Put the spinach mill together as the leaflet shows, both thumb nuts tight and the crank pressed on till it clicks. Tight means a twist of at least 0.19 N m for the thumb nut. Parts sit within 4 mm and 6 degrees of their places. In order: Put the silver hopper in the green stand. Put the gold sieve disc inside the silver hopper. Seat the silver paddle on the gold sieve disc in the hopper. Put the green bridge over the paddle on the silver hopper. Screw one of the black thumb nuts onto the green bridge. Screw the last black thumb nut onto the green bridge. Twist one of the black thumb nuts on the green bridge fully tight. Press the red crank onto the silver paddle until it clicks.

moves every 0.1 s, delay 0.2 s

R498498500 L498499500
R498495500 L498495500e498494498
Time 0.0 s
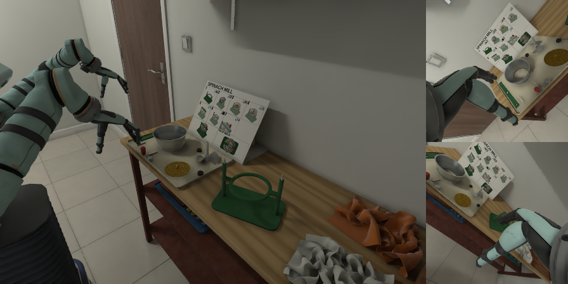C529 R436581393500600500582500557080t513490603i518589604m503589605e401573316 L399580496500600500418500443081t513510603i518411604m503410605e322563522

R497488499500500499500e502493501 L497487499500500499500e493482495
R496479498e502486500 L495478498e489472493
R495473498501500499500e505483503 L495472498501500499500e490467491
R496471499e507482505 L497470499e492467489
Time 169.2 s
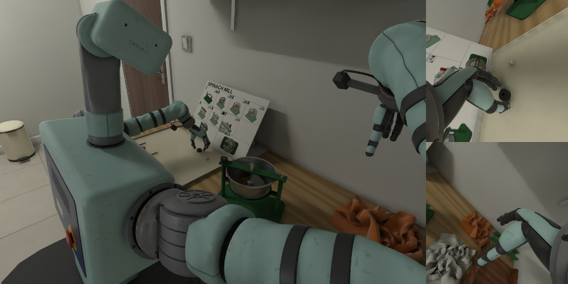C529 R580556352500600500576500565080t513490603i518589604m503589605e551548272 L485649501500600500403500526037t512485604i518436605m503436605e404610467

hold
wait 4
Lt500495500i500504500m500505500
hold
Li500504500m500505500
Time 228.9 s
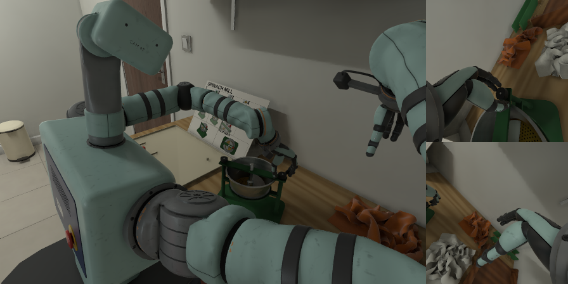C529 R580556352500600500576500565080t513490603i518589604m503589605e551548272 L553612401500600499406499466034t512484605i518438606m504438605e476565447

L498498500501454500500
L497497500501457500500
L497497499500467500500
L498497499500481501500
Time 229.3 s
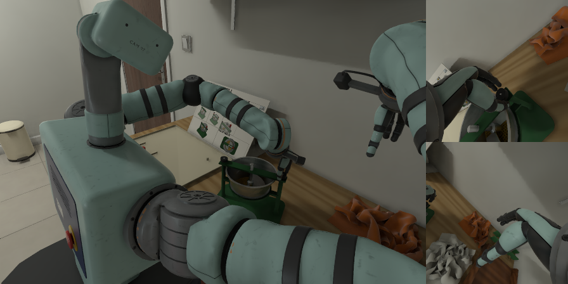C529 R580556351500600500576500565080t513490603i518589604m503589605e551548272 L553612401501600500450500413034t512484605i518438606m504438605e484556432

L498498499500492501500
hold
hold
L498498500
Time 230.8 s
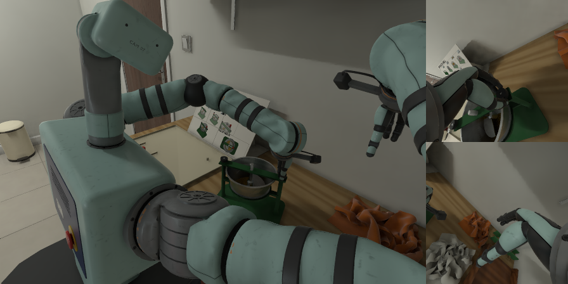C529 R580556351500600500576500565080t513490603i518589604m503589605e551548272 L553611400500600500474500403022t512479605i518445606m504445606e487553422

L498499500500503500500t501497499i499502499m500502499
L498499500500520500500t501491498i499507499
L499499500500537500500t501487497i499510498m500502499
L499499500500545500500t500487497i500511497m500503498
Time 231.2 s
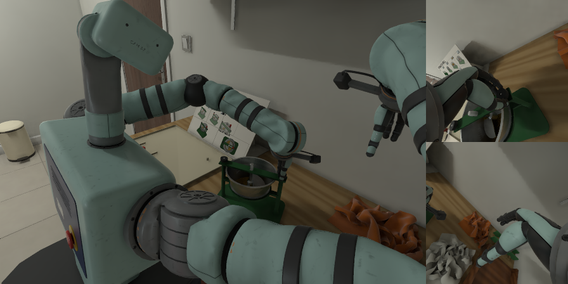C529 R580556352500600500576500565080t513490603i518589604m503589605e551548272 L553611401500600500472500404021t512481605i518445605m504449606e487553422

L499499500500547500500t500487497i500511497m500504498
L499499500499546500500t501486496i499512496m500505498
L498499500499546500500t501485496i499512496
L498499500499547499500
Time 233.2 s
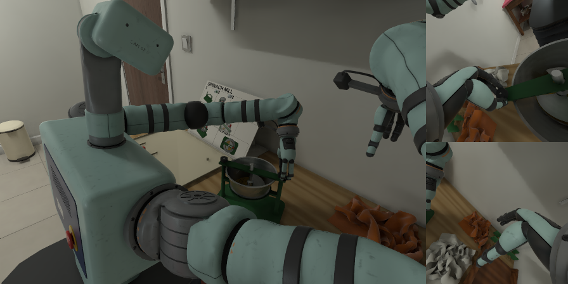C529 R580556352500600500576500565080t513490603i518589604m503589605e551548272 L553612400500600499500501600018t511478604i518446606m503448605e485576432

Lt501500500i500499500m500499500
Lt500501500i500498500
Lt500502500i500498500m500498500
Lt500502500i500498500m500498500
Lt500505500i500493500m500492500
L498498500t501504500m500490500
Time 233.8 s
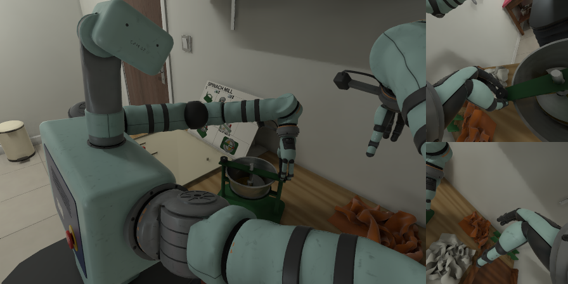C529 R580556352500600500576500565080t513490603i518589604m503589605e551548272 L553612400500600500500500600022t511480605i519444606m503446605e485576432

Li499495499
Lt501501500i499499499m500497500
hold
hold
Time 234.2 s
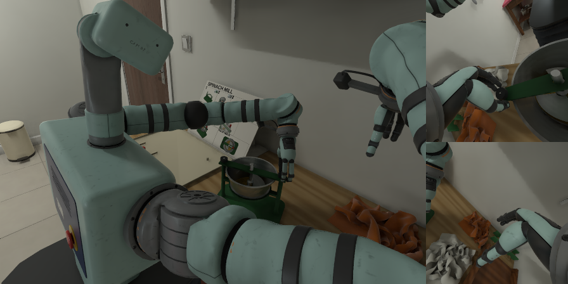C529 R580556352500600500576500565080t513490603i518589604m503589605e551548272 L553612400500600500499500600034t512484604i518437606m503437605e485576432

L498499500500497500500
L498499500500480500500
L498498501500462500500
L498498502500455499500
L498499501500454499500
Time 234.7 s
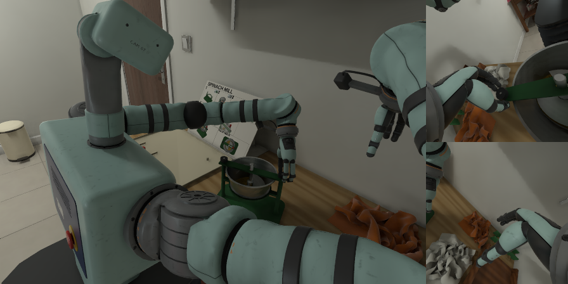C529 R580556351499600500576500565080t513490603i518589604m503589605e551548272 L554612400499600500486500599034t512484604i518438605m503438605e482578437

L498498500499453500500
L498498499499453499500
L498498499500454499500
L498498500499454500500
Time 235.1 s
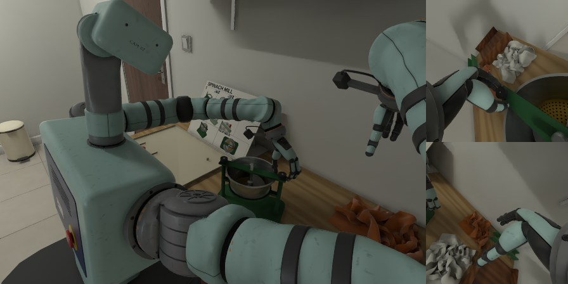C529 R580556352500600500576500565080t513490603i518589604m503589605e551548272 L553612401499600501425499566034t512484604i518438605m503438605e473577450

L498498500499454500500e509481490
L498498500500453500500
L499498500500453499500
L499498500501453499500
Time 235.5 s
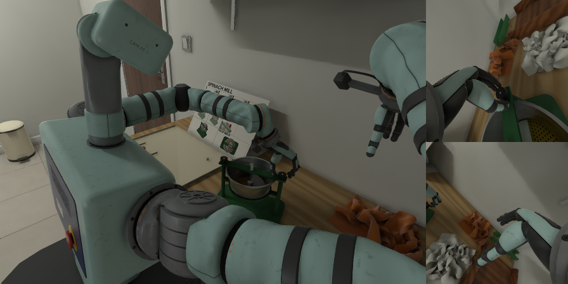C529 R580556351500600500576500565080t513490603i518589604m503589605e551548272 L553612401499600500400499501034t512484604i518438605m503438605e474567451

L498498500501453500500
L498498499500454501500
L498498499500456501500
L497498499501460500500
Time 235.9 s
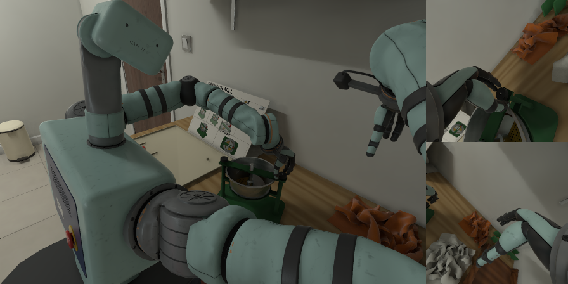C529 R580556351500600500576500565080t513490603i518589604m503589605e551548272 L553612401501600500424500435034t512484604i518438605m503438605e481558438

L497497500501473500500
L498497500500487500500
L498498500
hold
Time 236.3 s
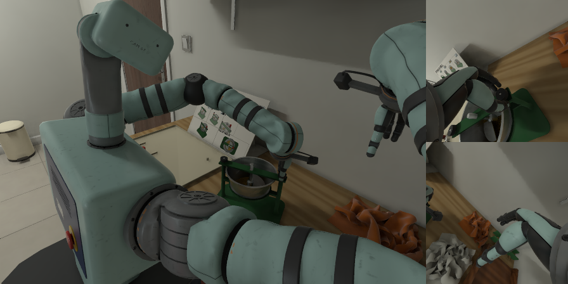C529 R580556351500600500576500565080t513490603i518589604m503589605e552548272 L553612401501600500471500404034t512484604i518438605m503438605e487552422

hold
hold
hold
Lt500494500i500504500m500505500
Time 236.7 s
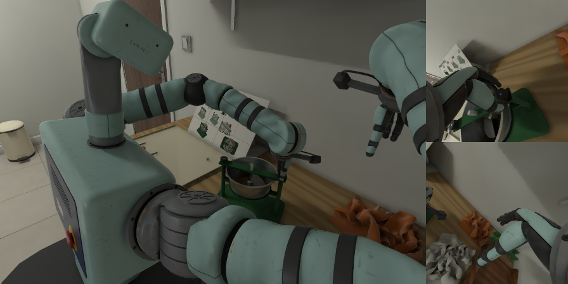C529 R580556352500600500576500565080t513490603i518589604m503589605e552548272 L553612401501600500474500403034t512484604i518438605m503438605e487552421

hold
Li500504500m500505500
Lt500495500i500504500m500505500
Lt500501500i500504500m500505500
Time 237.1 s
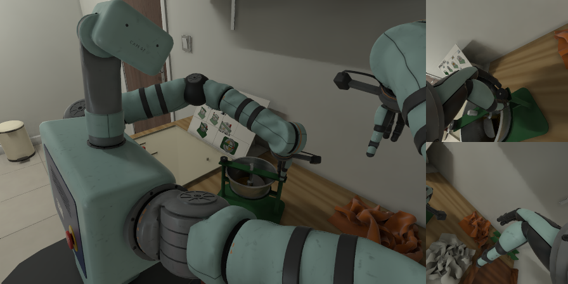C529 R580556351500600500576500565080t513490603i518589604m503589605e551548272 L553612401500600500474500403027t512480605i518440605m503441605e487552421

Lt500501500i500504500m500505500
Li500505500m500505500
Li500499500m500505500
Lt500498500i500501500m500501500
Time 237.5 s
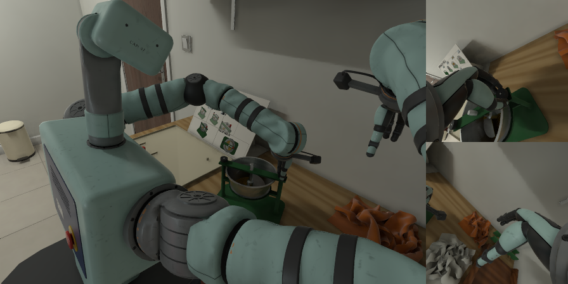C529 R580556351500600500576500565080t513490603i518589604m503589605e552548272 L553612401500600500474500403022t512480605i518444605m503446605e487552421

Lt501492498i500503499m500501499
L498499499500511500500t501487497i500507498m500502498
L498499500500531501500t501489497m500503498
L498499501500544501500i500508498m501505498
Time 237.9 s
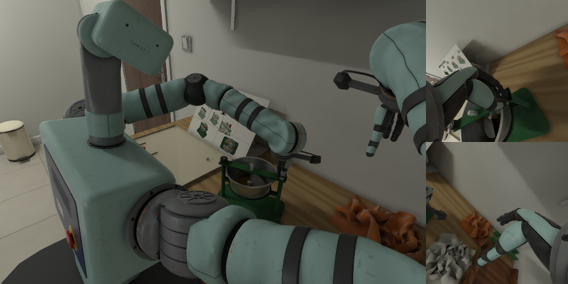C529 R580556351500600500576500565080t513490603i518589604m503589605e551548272 L553612401500600500472500404020t513479604i518445605m503448606e487552421

L498499501499548500500t500490498
L499499500499550500500t500488497i499509497
L499499500500550500500t499487497i499510497m500505498
L498499500500549500500
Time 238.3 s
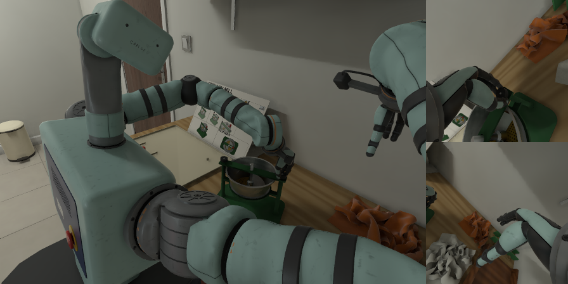C529 R580556352500600500576500565080t513490603i518589604m503589605e552548272 L553612401499600500419499442018t514478604i518445605m504448605e482557437

L498499500499549500500
L498499500499549500500
L498499500499549500500
L498499500499538499500
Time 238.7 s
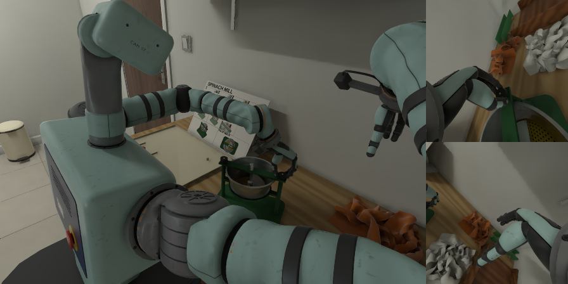C529 R580556351500600500576500565080t513490603i518589604m503589605e551548272 L553612400499600501401499514018t514477604i518445605m503448605e474569450

L498499500499518499500
Lt498490497i500509497
Lt498488497i500510497
hold
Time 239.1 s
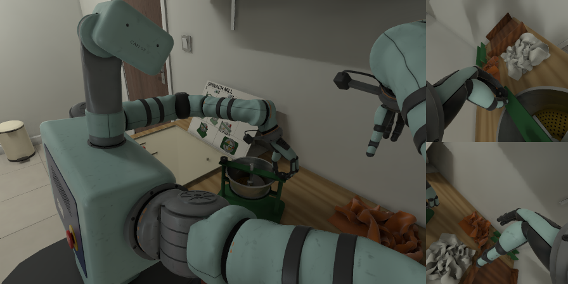C529 R580556352500600500576500565080t513490603i518589604m503589605e551548272 L553612400500600501416500555018t514477604i518445605m503448605e472576452

Lt499494499i499505499m500503499
L498498500t501500500i499500500m500500501
Lt500501500i500499500m500499500
Lt500502500i500498500m500498500
Lt500502500i500498500m500498499
Lt500503500i500497500m500497500
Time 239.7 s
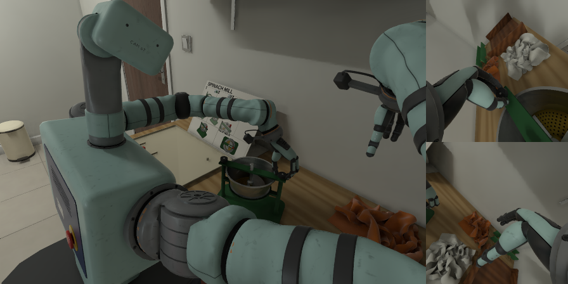C529 R580556352500600500576500565080t513490603i518589604m503589605e551548272 L553612400500600501416500555021t514479605i518444606m503447606e472576452

Lt499505500i500495500m500490500
Lt499503500m500492500
hold
hold
Lm501500500
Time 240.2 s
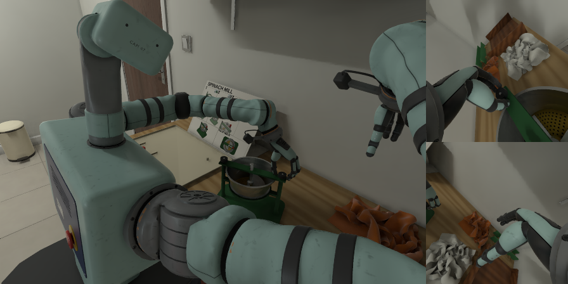C529 R580556351500600500576500565080t513490603i518589604m503589605e551548272 L553612400500600501416500555031t514483605i518439606m503439605e472576452

Lt499500500
L498499500500489500500
L498499500500469500500
L498498500500455500500
L498498500500451500500
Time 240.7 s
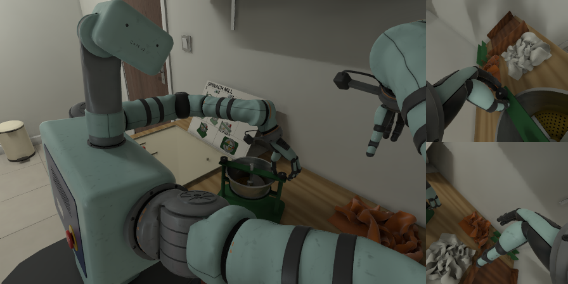C529 R580556352500600500576500565080t513490603i518589604m503589605e551548272 L553612400500600500413500549033t513483605i518438606m504438605e472575452

L498498500500452500500
L499498500501454500500
L499498500501464499500
L498497500501480499500
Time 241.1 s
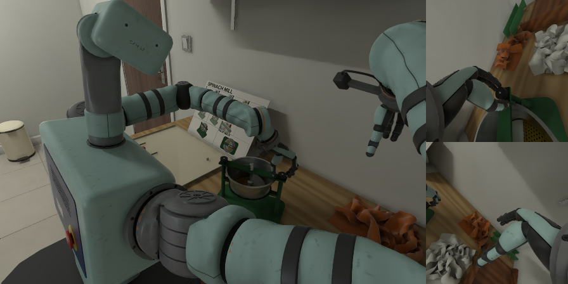C529 R580556351500600500576500565080t513490603i518589604m503589605e551548272 L553612401499600500402499480033t513483605i518438606m504438605e476564448

L497498500500492500500
hold
hold
hold
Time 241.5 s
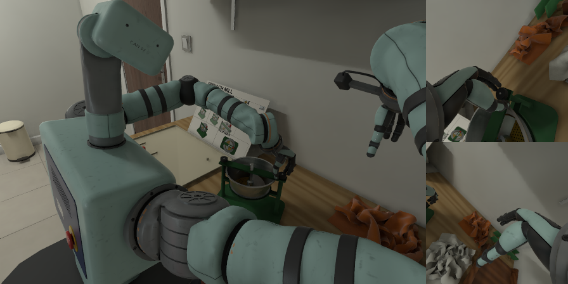C529 R580556351500600500576500565080t513490603i518589604m503589605e552548272 L553612400500600500415500447033t513483605i518438606m504438605e480559441

hold
hold
hold
hold
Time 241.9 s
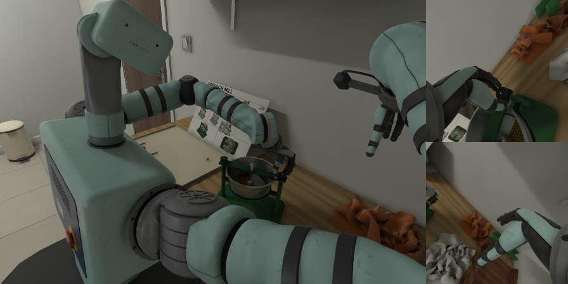C529 R580556352500600500576500565080t513490603i518589604m503589605e551548272 L553612401500600500415500447033t513483605i518438606m504438605e480559441

L499498501t500494500i500506500m500505500
hold
L499498500i500506500m500505500
Li500506500m500505500
Lt500499500i500503500m500503500
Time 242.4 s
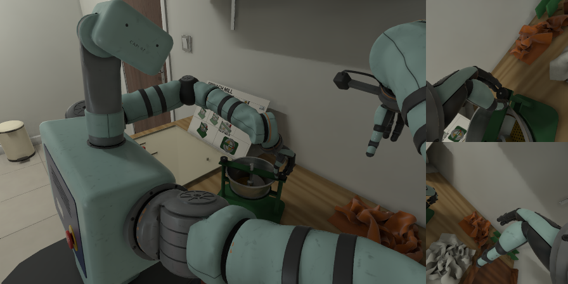C529 R580556352500600500576500565080t513490603i518589604m503589605e551548272 L553612401500600500415500447026t513480605i518442606m504441605e480559441

Lt501487496i500509497m500503498
Lt503474491i499516494m500506497
L498499500500503500500t504467485i499521491m500508496
L499498500500521500500
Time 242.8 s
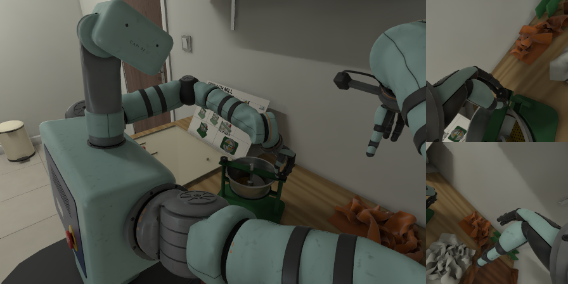C529 R580556351500600500576500565080t513490603i518589604m503589605e551548272 L553611401500600500415500447020t513478605i518445605m504446604e480559441

L499498501500540500500t504468485i498523490m500508497
L499498501500548500500t504469486i498522491
L500498501500550500500t503471487i496521491
L500498500499550499500t502474490i492515494m501507498
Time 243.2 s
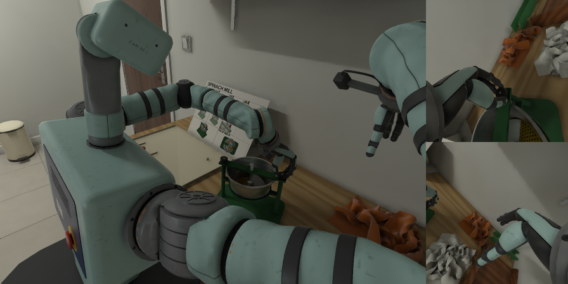C529 R580556352500600500576500565080t513490603i518589604m503589605e552548272 L553612401499600500401499485016t513475604i523447605m503447604e476564447

L500498501499546499500t501479492i491511495m501505498
L500498501499529499500t499482494i495512496m501504499
Lt496485495i497511496
L500498502500502500500t495486496i499510497m501503499
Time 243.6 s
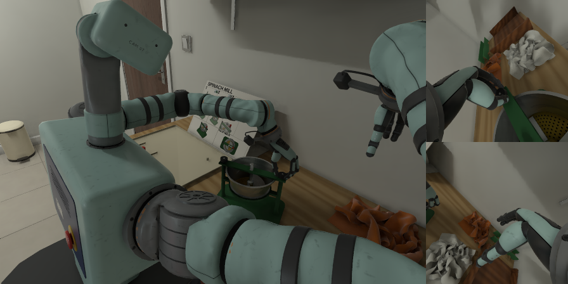C529 R580556351500600500576500565080t513490603i518589604m503589605e551548272 L553612400500600500414500551016t518475604i519447605m503447604e472574452

Lt494487496i499509497
hold
Lt495489497i499507498m500502499
Lt499496499i500503499m500501499
Lt501500500i500499500m500499500
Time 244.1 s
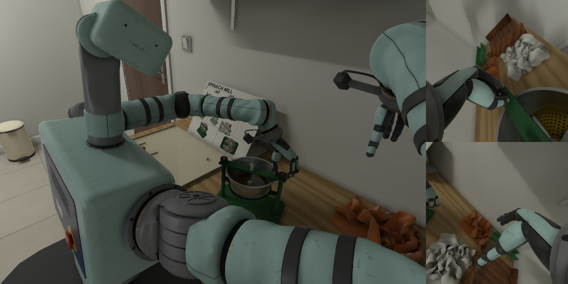C529 R580556351500600500576500565080t513490603i518589604m503589605e552548272 L553611400500600500417500555018t516477605i518446605m504447604e472575452

Lt501501500
Lt500502500i500498500m500498500
Lt500502500i500498500m500497500
Lt499505500i500494500m500494501
Lt497505500i499493500m500494501
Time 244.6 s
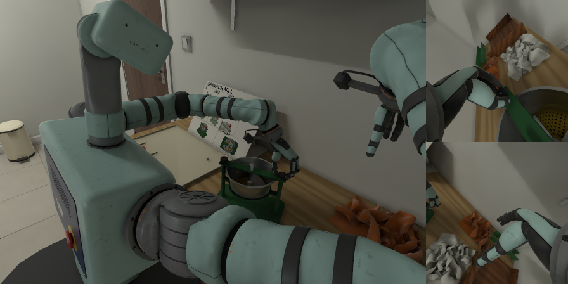C529 R580556352500600500576500565080t513490603i518589604m503589605e551548272 L553611400500600500417500555022t518479605i519444606m503445604e472575452

Lt496504500i499495500m500495501
Li499498500m500497500
Lt497500500
hold
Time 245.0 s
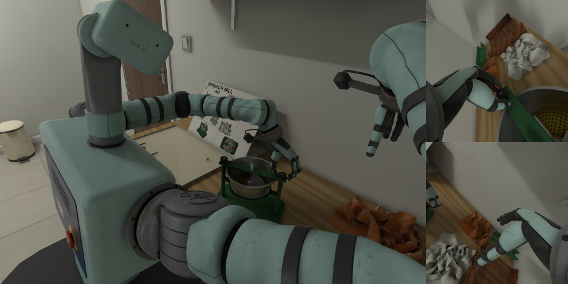C529 R580556352500600500576500565080t513490603i518589604m503589605e551548272 L553611401500600500417500555033t515484605i518437606m503439605e472575452

L498499500500497500500
L498499500500481500500
L498498500500465500500
L498498500500457500500
L498498500500456500500
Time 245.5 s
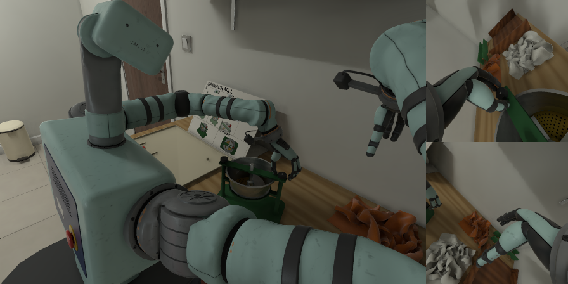C529 R580556352500600500576500565080t513490603i518589604m503589605e551548272 L553612401500600500410499544033t513484605i518437606m503438605e472573452

L498498500500458499500
L499498500501462499500
L499498500501475500500
L498498500500488500500
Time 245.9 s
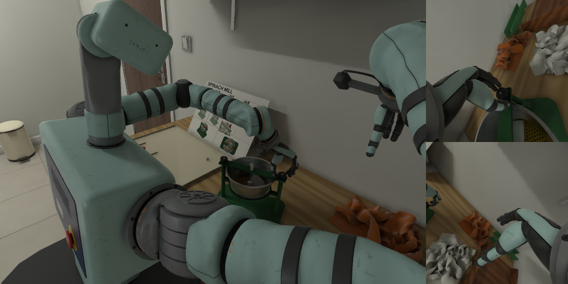C529 R580556351500600500576500565080t513490603i518589604m503589605e551548272 L553611401500600500402500481033t513484605i518437606m503438605e475563448

hold
hold
hold
hold
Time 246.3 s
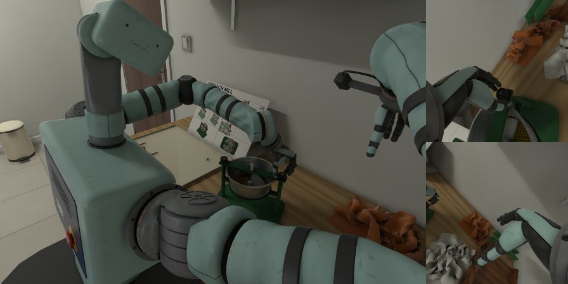C529 R580556351500600500576500565080t513490603i518589604m503589605e552548272 L553611401500600500410500457033t513484605i518437606m503438605e478559444

hold
L499499500t500494500i500506500m500505500
L498499501
Lt500494500i500506500
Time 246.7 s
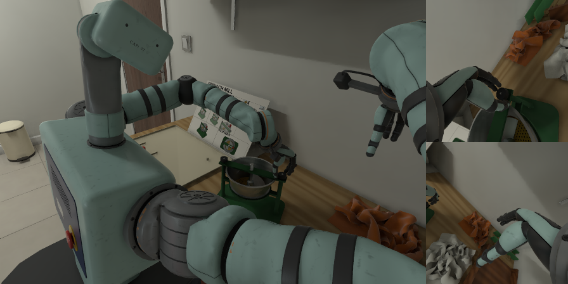C529 R580556351500600500576500565080t513490603i518589604m503589605e551548272 L553611401500600500410500457033t513484605i518437606m503438605e478559443

Lt500497500i500506500m500505500
Lt499500500m500505500
Lt501487496i500509497m500503499
Lt502474490i499516493m500505497
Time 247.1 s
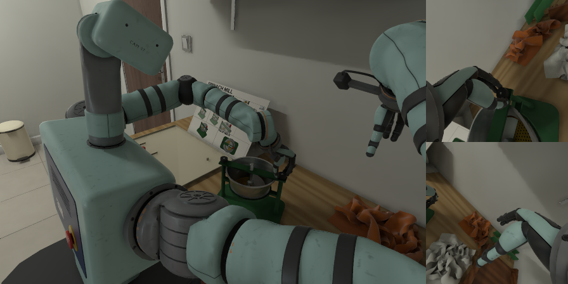C529 R580556351500600500576500565080t513490603i518589604m503589605e551548272 L553612401500600500409500457023t513479605i518443606m503443605e478559444

L498499500500503500500t503467486i499520491m500507496
L499498500500518500500t503469487
L499498501500535500500t503469486i499521492
L499498501500543500500i499521491
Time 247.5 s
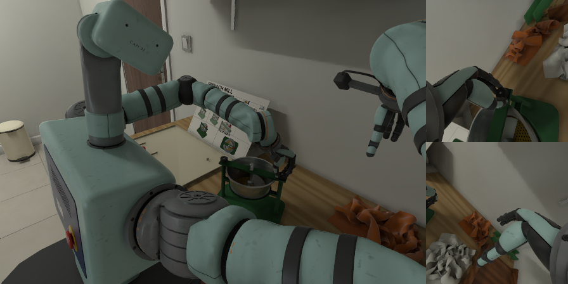C529 R580556351500600500576500565080t513490603i518589604m503589605e551548272 L553612401500600500409500459017t513476604i518445605m503448604e478560444

L499498501500546500500t500471487i499521492m501505498
L500498499500546499500t499474489i499519493m501503499
L500498498500542499500t498477491i499518494m501501500
L499498498499526499500t497479492i498517494
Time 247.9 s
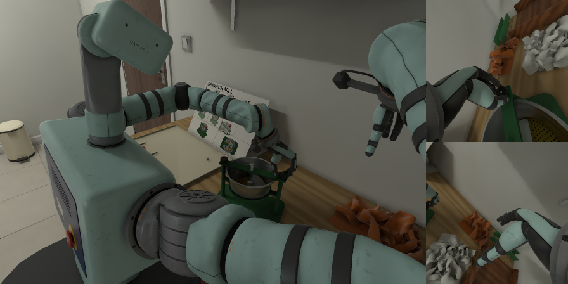C529 R580556352500600500576500565080t513490603i518589604m503589605e551548272 L553612401499600501402499518016t516475604i518444605m503449603e473568452

Lt496480493i499516495m500499500
L498498498500502500500t494482493i499515495
Lt494483494i500516495
Lt496487496i500512496
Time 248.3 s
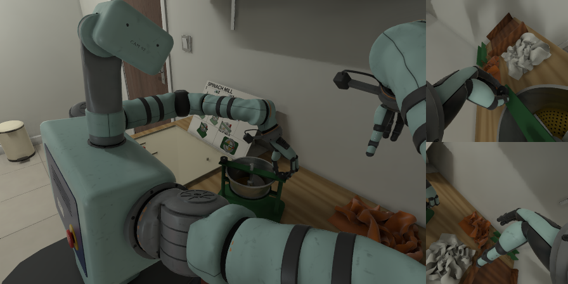C529 R580556352500600500576500565080t513490603i518589604m503589605e551548272 L553612401501600500416501555016t518475604i517444605m503450603e472574453

L498498498t498496499i500504499
Lt501500500i500499500
Lt501501500i500498500m500499500
Lt500501500i500498500m500499500
